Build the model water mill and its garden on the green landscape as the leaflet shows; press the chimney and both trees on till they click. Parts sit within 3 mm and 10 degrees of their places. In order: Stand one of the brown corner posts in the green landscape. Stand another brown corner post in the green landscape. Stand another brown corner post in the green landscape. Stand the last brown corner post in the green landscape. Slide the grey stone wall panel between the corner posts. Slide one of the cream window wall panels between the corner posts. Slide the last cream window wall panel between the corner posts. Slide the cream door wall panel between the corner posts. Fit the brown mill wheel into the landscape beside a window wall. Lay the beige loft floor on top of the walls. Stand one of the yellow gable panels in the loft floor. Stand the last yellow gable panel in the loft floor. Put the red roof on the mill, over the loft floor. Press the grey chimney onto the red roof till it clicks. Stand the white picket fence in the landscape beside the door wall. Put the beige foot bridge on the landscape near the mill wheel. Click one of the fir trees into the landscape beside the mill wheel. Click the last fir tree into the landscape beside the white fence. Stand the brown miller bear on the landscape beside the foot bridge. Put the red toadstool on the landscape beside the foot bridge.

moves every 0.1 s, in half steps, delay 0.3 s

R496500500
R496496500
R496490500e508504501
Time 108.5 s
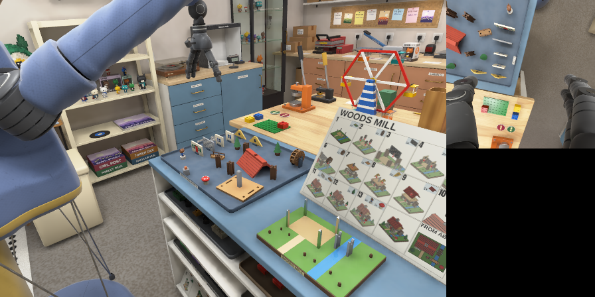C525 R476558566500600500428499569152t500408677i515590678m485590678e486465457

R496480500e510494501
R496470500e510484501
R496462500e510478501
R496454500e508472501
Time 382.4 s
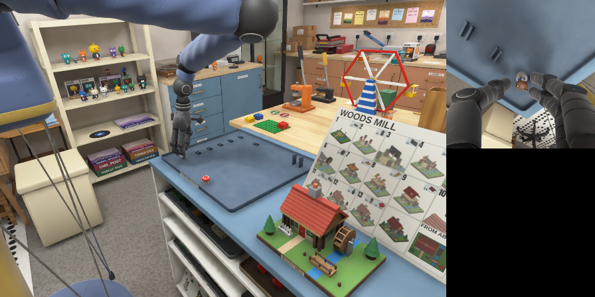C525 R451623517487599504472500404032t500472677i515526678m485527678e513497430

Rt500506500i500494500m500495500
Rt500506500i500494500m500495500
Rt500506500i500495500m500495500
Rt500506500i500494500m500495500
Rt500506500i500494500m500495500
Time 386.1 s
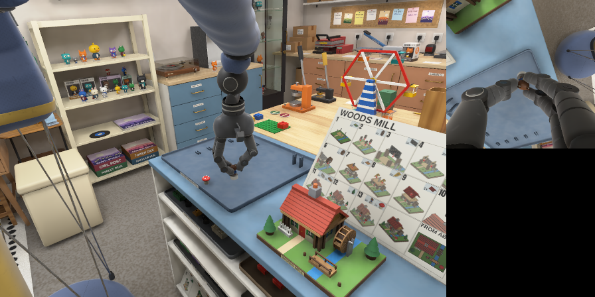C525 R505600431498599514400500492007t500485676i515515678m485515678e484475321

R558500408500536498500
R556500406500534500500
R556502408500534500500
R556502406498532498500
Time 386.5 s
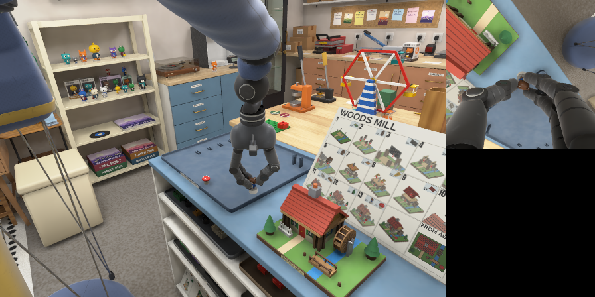C525 R517600412503599514402500519007t500485676i515515678m485515678e473472308

R554506405498530498500
R554512407500530498500
R547528421500526498500
R534548442498522500500
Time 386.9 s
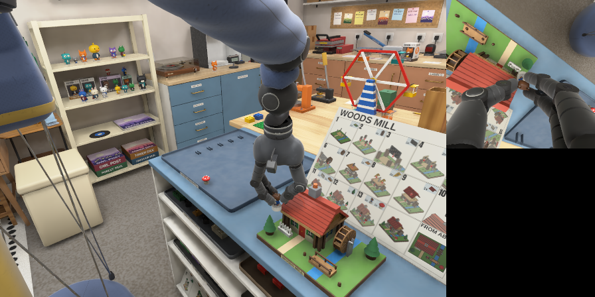C525 R530601391506599512410500543007t500485676i515515678m485515678e465468301

R518558467498516500500
R507552488500510498500
R498536498500506498500
hold
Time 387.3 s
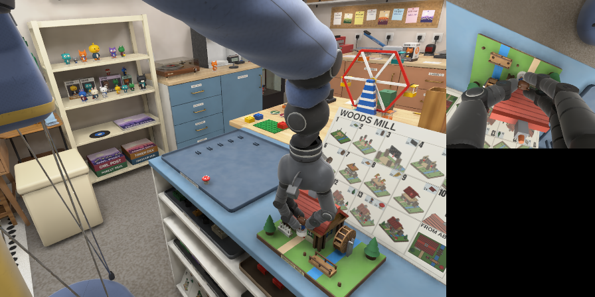C525 R540607375508599511419500559007t500485676i515515678m485515678e462467299

hold
hold
hold
hold
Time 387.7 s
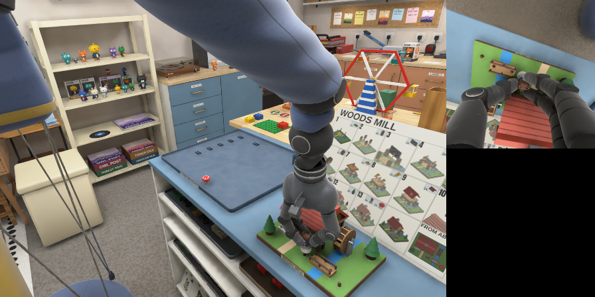C525 R542615373508599511423500563007t500485676i515515678m485515678e465468301

R496500500
R496502500504504504500
R498506498508506507500
R498508498506506504500
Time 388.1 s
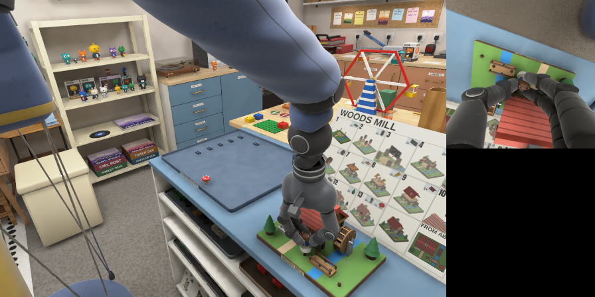C525 R542615373509599510423500563007t500485676i515515678m485515678e465468301

R496508498
R496508500
R496510500
R496510502
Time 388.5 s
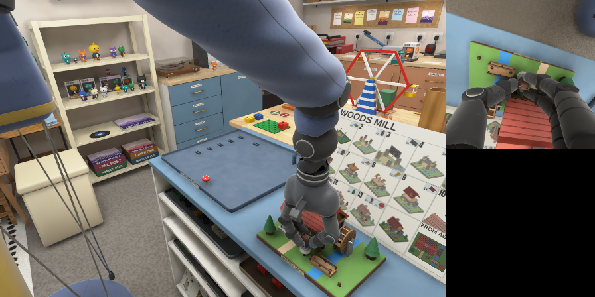C525 R542616373506599514425496566007t500485676i515515678m485515678e465468302

R498510502
R498510500
R496508500
R496498500t500508497
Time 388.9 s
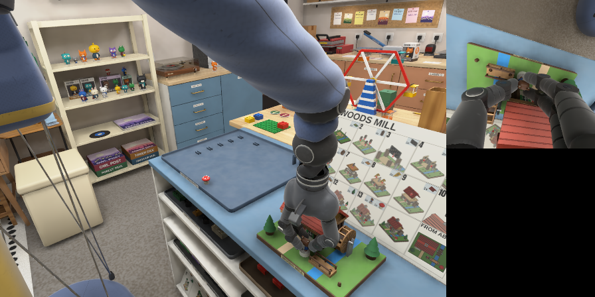C525 R542618373506599514425495566007t500485676i515515678m485515678e466468302

hold
hold
hold
hold
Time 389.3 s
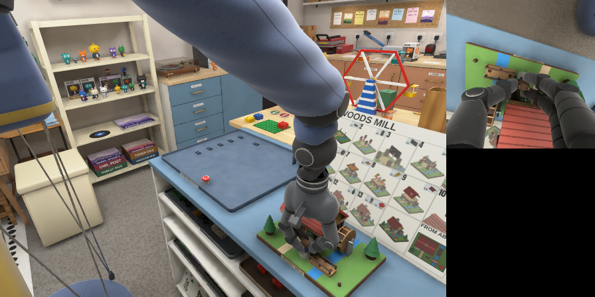C525 R542620373506599514425495566007t500485676i515515678m485515678e467468303

hold
Ri500492497m500494498
Rt500503499i500496499m500497499
Rt500499500i500501500m500501500
Rt500498500i500502500m500502500
Rt500497500i500503500m500503500
Rt500496500i500504500m500504500
Rt500490500i500510500m500510500
hold
